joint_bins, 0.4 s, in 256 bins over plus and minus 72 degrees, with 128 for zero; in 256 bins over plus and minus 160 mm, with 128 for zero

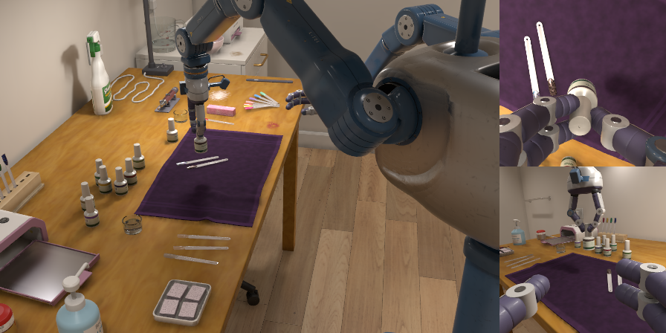R joints 100 5 64 86 -92 -55, 619 -33 139, 0 100 0, 100 0 0, 55, tips 0 -37 145, 12 36 146, -12 35 146. L joints 132 7 77 -5 -52 -21, 632 273 148, 3 -1 -100, -95 32 -3, 5, tips 0 13 145, 12 -11 146, -12 -8 146. Torso joints 651. Camera -604 894 801, 74 -46 -49, -54 -84 -1

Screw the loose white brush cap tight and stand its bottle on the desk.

128 128 128 128 128 128 112 128 128 128 128 128 128 128 128 128 121 134 123 122 131 200 0 128 128 128 128 128 128 128 128 128 128
